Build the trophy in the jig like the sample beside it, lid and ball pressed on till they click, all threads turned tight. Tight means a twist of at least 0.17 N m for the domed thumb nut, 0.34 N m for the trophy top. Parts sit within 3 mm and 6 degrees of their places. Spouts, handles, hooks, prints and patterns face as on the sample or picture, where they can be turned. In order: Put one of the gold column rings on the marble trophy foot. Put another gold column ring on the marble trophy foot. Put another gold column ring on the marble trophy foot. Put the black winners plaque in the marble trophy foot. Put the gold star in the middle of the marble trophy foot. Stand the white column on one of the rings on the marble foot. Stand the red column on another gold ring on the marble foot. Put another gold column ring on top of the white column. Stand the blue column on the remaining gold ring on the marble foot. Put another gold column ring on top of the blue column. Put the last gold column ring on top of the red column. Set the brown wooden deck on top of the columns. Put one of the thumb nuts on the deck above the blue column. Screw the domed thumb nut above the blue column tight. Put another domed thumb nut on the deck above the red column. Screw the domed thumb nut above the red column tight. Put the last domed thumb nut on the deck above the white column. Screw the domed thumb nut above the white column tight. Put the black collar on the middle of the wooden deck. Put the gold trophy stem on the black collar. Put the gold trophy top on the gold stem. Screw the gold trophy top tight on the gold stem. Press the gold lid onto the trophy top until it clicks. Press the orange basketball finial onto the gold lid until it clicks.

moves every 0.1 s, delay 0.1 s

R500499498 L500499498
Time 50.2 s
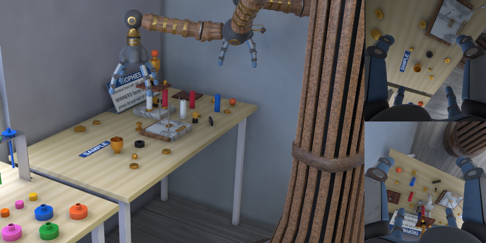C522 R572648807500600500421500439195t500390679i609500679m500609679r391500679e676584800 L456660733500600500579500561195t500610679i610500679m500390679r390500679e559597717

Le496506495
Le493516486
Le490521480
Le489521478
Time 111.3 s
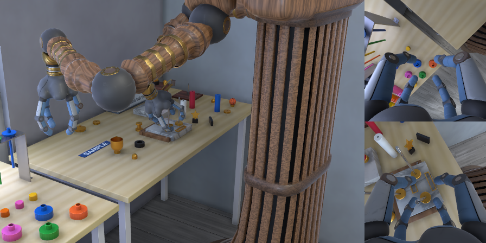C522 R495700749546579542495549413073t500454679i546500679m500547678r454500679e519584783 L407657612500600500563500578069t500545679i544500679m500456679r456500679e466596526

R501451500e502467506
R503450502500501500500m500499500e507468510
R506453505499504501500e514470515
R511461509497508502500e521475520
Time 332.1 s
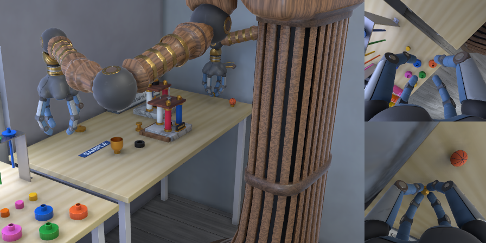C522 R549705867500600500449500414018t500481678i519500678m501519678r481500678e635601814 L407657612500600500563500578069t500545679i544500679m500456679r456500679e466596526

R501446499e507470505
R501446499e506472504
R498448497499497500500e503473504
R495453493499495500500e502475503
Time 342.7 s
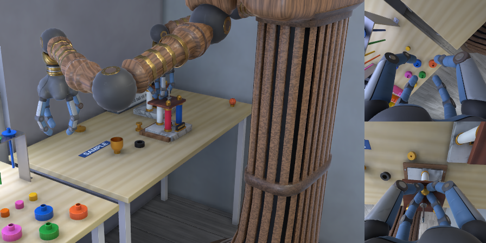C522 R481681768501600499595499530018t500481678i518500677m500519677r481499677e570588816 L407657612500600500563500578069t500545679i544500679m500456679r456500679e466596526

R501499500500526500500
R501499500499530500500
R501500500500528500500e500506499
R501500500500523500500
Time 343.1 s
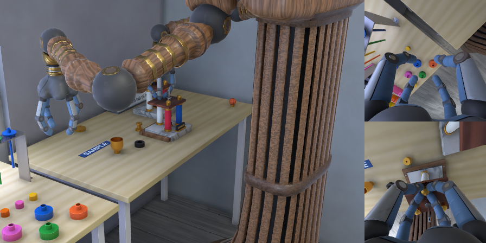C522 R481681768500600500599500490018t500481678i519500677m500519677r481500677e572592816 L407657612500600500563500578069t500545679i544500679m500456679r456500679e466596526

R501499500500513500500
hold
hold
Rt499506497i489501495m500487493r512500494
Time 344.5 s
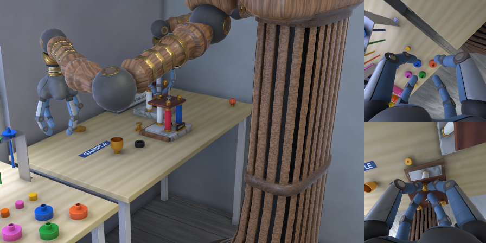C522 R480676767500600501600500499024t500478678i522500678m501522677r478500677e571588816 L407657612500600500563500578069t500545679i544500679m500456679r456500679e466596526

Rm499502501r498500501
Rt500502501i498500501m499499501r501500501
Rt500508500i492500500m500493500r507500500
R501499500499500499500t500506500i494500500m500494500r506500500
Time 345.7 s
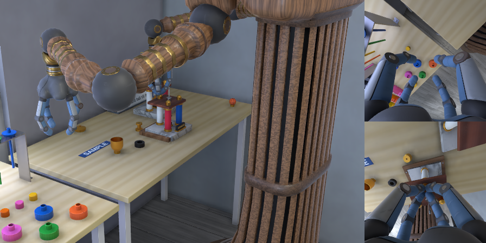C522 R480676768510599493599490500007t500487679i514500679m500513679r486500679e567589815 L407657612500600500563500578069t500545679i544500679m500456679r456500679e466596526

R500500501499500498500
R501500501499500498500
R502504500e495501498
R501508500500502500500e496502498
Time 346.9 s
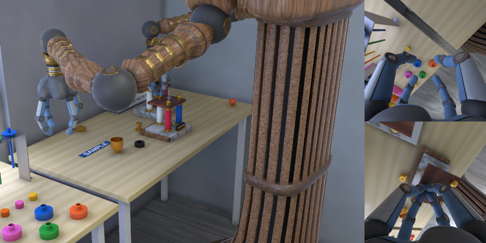C522 R480678768513599492544487411007t500487679i515500680m503514679r489501678e566592814 L407657612500600500563500578069t500545679i544500679m500456679r456500679e466596526

R501505500507547497500i496501498m494497499e499507498
R501504500507547497500r498498502e499507498
R501504500506548496500m493497499r497498502e498507498
R500505500506548496500i495502497r496499502e498507498
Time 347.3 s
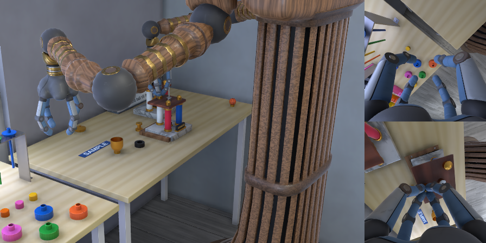C522 R480678768513599492474495403007t500486680i515499680m502513679r490499678e566594814 L407657612500600500563500578069t500545679i544500679m500456679r456500679e466596526

R500505500507548496500t500501499i495502497m493497499e499508498
R501505500507548496500i494503497m493498499r495500502e499508498
R500505500506547497500e500508498
R500505501506547497500r495502503e500508498
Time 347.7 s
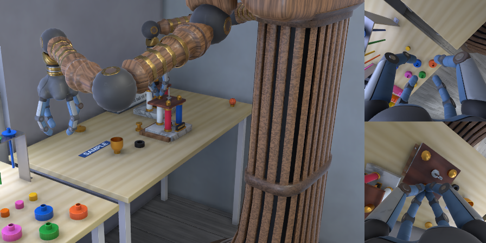C522 R480678768513599492418506444006t500485680i513498679m500511678r489497678e567596813 L407657612500600500563500578069t500545679i544500679m500456679r456500679e466596526

R501504501506548496500i495504498m495500500e500508498
R501504501506548496500t500503498m495501500r495503503e500508498
R500505500507548496500t500504498m498501501r495504503e498509497
R500505500507548496500t500504498i496504498m501502501r498503501e499510497
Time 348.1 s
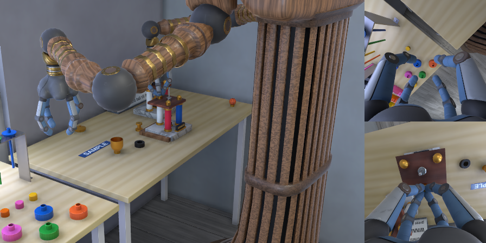C522 R480678768514599492402514512005t500485680i512499678m497510677r484499681e567598813 L407657612500600500563500578069t500545679i544500679m500456679r456500679e466596526

R501504501506547497500m503503501r503501498e502510498
R501504501506547497500t500505498m504504502e501509498
R501504500507548497500t500505498i497504499r504500498e499509497
R501504500507548496500i498504499m504504502e500510497
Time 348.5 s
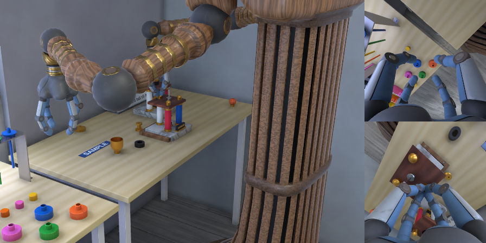C522 R480678768513599492435515574005t500486679i511500678m498511677r484500680e567601812 L407657612500600500563500578069t500545679i544500679m500456679r456500679e466596526

R500504501506548496500t500505498e501511497
R500504501506548497500m505504503e501511497
R501504501507547497500t500504498i499503500m505504503r504500498e500510497
R501504500507547496500i500502501r505500498e500511496
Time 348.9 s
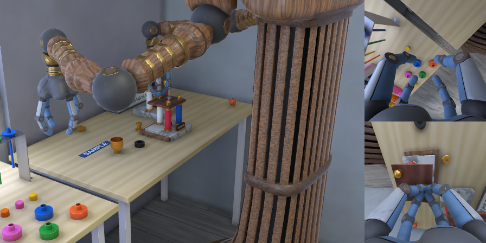C522 R480678768513599492500508600004t500488679i512502678m499512678r484500680e568605811 L407657612500600500563500578069t500545679i544500679m500456679r456500679e466596526

R500504500506548496500t500503498i501499501m505504503e500512496
R500504500506546497500m505504502r505499497e501510497
R501504500506541498500r506499497
R501504500504530498500t500501499
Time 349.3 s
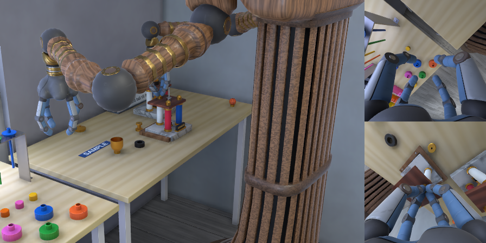C522 R480678768513599492562498578006t500490678i513501680m502516681r485503679e568609810 L407657612500600500563500578069t500545679i544500679m500456679r456500679e466596526

R501503501502515499500t500500499m501500500r506496497
Rt500499500m500499499
Rt500499501i499498499m499498499r506495497
Rt500499501m499497499r507495497
R500501500t500498502m499497499r507494497
R500497500m498497499
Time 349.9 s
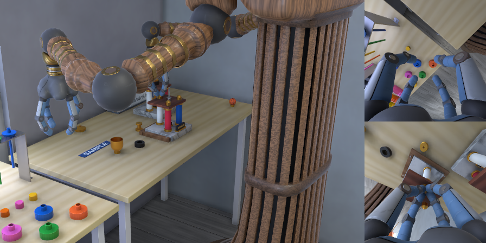C522 R480678768514599492572496570007t500489678i513500679m503515680r486502679e568610810 L407657612500600500563500578069t500545679i544500679m500456679r456500679e466596526

R500495500499493501500m498496498
R501496500497479503500i499500500m498497498r506496497e499493502
R502498501496466504500m499499499r501500499e499490503
R502499501495458504500r500502500
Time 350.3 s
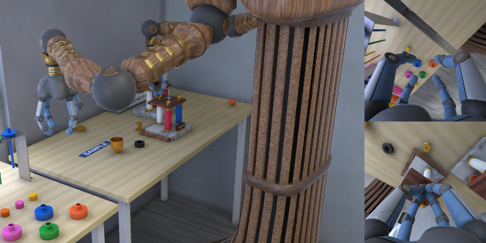C522 R479677768513599492555500583006t500487679i514500680m500512679r488498679e568607811 L407657612500600500563500578069t500545679i544500679m500456679r456500679e466596526

R502499500494455503500r500502500
R501499499494454504500r500501500e497491502
R501500500494453504500
R501499501494453504500e497491502
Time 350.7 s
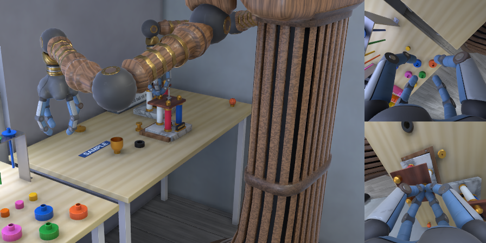C522 R479676768513599492490509599006t500487679i513500680m500513679r487500679e568603812 L407657612500600500563500578069t500545679i544500679m500456679r456500679e466596526

R502500500493454504500
R502499500493454504500e497493501
R502499500494453504500
R501499500494453504500
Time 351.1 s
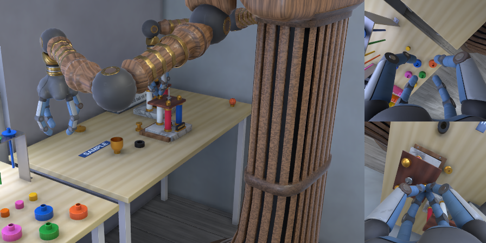C522 R480677768513599492434515574006t500487679i513500680m500513679r487500679e568601812 L407657612500600500563500578069t500545679i544500679m500456679r456500679e466596526

R501500500494454503500e496494500
R501500500494454504500
R501499500494453504500e497493501
R502499500494453504500
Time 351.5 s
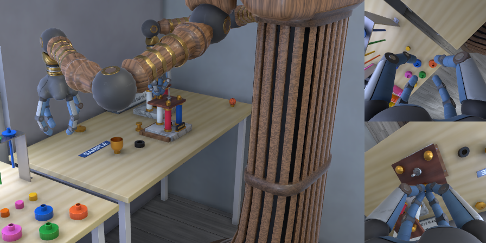C522 R480677768513599492401513502006t500487679i513500680m500513679r487500679e567598813 L407657612500600500563500578069t500545679i544500679m500456679r456500679e466596526

R501499501494454504500e496494500
R501500500494454504500
R501499500494453504500e497495500
R502500500494453504500
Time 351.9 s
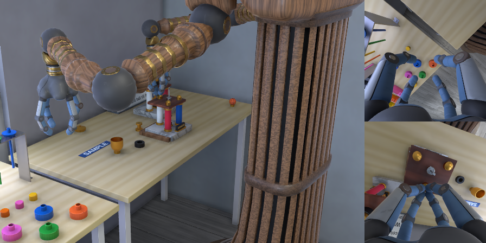C522 R479677768513599492423505436006t500487679i513500680m500513679r487500679e567596813 L407657612500600500563500578069t500545679i544500679m500456679r456500679e466596526

R502499500494454504500e497495500
R502499500494454504500
R501499500494453504500e497495500
R501500500494453504500
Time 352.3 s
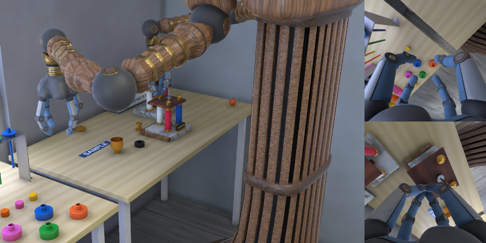C522 R480676768513599492474495403006t500487679i513500680m500513679r487500679e567594814 L407657612500600500563500578069t500545679i544500679m500456679r456500679e466596526

R501499500494454504500
R502499500494454504500e497495500
R502499500494453504500
R501499500494453504500
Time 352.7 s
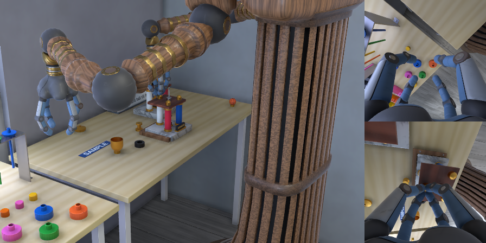C522 R480676768513599492551486415006t500487679i513500680m500513679r487500679e566592814 L407657612500600500563500578069t500545679i544500679m500456679r456500679e466596526

R501500500494454504500e497499499
R502500500494454504500
R502499500494453504500e498496500
R501499500494456504500
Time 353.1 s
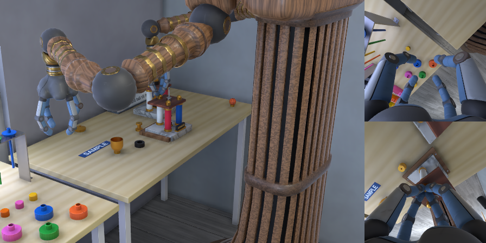C522 R480677768513599492594485471006t500487679i513500680m500513679r487500679e566591814 L407657612500600500563500578069t500545679i544500679m500456679r456500679e466596526

R501499500494461504500e498497500
R501503500496473503500
R502507501499488501500
R502507500501507499500
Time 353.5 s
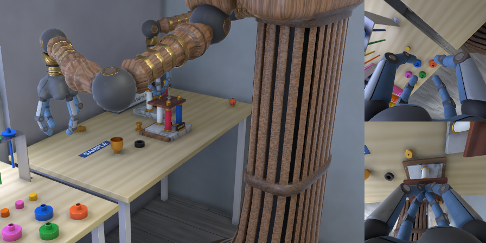C522 R480677768513599492597489520007t500487679i513500680m500514679r487500679e565590814 L407657612500600500563500578069t500545679i544500679m500456679r456500679e466596526

R501505500503525498500
R501505500505537498500m500499500e500505499
R501505500506544497500i499500499e500505499
R501505500506547496500m499498500e498506498
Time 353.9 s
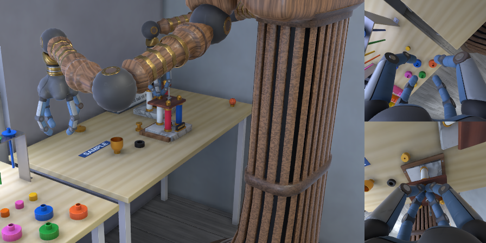C522 R480678768513599492597486481007t500487679i514500680m501514679r487501679e566591814 L407657612500600500563500578069t500545679i544500679m500456679r456500679e466596526

R501505500506548496500e499508498
R501505500507548497500m497498499e501507499
R501505500507548497500i497501498m496497499e501507499
R501505500507548496500r499498501e499508498
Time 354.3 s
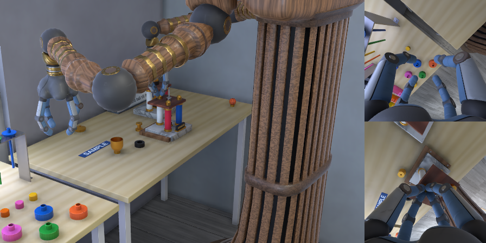C522 R480678768513599492560486422007t500487679i515499680m503514679r489501678e566593814 L407657612500600500563500578069t500545679i544500679m500456679r456500679e466596526

R500505500507548496500m495497499e498507498
R500505500507548496500i496501498m494497499r498498502e499507498
R501505500506548496500i495501498m493497499r497498502e500508498
R501505500506548496500m493497499r496498503e500508498
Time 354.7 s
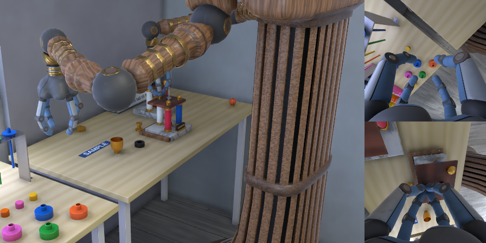C522 R480678768513599492494493400007t500487680i515499680m502513679r490500678e566595813 L407657612500600500563500578069t500545679i544500679m500456679r456500679e466596526

R501505500507548496500i494502497m493497499r495499503e500509498
R501505500507548496500t500501499i494503497e500509498
R501505501506548496500r494500503e500508498
R501505501506548496500t500503498m494499499e500508498
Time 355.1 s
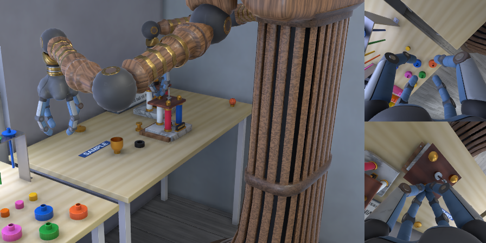C522 R480678768513599492430504428006t500485680i514499679m500511678r489498678e567597813 L407657612500600500563500578069t500545679i544500679m500456679r456500679e466596526

R501505501507548496500i495504497m494500500r494501503e499510497
R501505501507548496500t500502499i495504497r494502503e499510497
R500505501506548497500m496501500r494502503e499509497
R500505501506548497500r494503503e500510497
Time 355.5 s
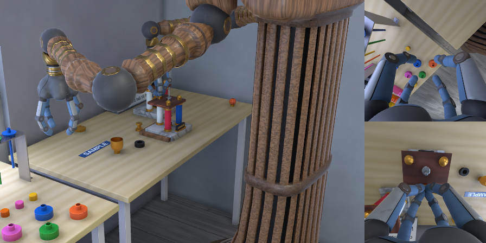C522 R480678768513599492401513492006t500485680i512500678m498511678r488498678e567600812 L407657612500600500563500578069t500545679i544500679m500456679r456500679e466596526

R501505501506548496500t500503499m499502501e500511497
R501505500506548496500i496503499m503500500r494504503e500511497
R501504501507548496500t500504498r498503501e501510497
R501504501507548497500i498502500m503500500r500502500e501510497
